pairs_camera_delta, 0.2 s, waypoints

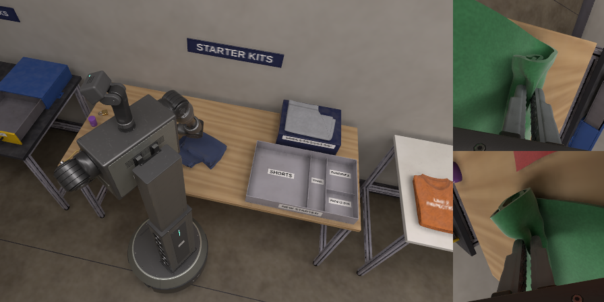R -642 -60 2026, -76 26 60, 62 56 55, 7. L -686 71 1930, -76 26 60, -62 -55 -55, 8. Base. Camera 1681, 5 -58 -81

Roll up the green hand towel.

R: position x=+20 y=+11 z=+5 rotation rx=+0.1 ry=+0.0 rz=+0.1 grip=-2 | L: position x=+19 y=+11 z=+5 rotation rx=-0.1 ry=+0.0 rz=+0.0 grip=-4 | base forward=+0 left=+0 turn_left=+0.0
